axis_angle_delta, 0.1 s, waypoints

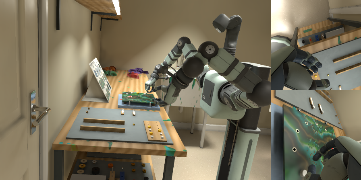R 387 -440 74, 1 0 -100, 73 69 1, 5, tips 13 25 90, 15 49 92, 6 38 53, -9 36 47. L 473 333 268, 56 -79 -24, 14 -19 97, 25, tips 12 -21 105, 18 -58 106, 4 -58 106, -10 -58 102. Base. Camera 622 1200 500, -8 -97 -24, -99 6 9

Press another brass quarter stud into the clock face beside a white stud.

right position: 0.8 6.9 1.8; rotation: 0.04 0.94 -0.35 0.5; gripper: 1.5; thumb: 0.0 -0.6 0.0; index: -0.1 1.0 0.0; middle: 0.0 -0.2 0.7; ring: 0.1 -0.2 0.6
left position: 0.0 0.1 0.0; rotation: -1.00 0.05 0.03 0.1; gripper: 2.5; thumb: 0.0 0.0 0.0; index: 0.0 0.0 0.0; middle: 0.0 0.0 0.0; ring: -0.1 0.0 0.0
base: 0.0 -0.1 0.0
